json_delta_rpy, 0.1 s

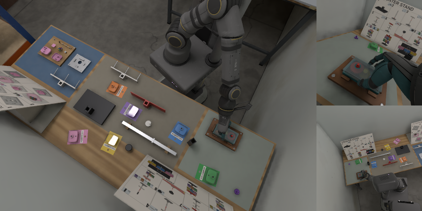R 183 460 833, -12 39 -91, 95 31 1, 31, tips 15 10 105, 16 69 105, 5 38 53. Base. Camera 493 375 1640, -20 -26 -95, -75 66 -2

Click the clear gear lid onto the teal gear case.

{"arm": {"grip": 0.21}}
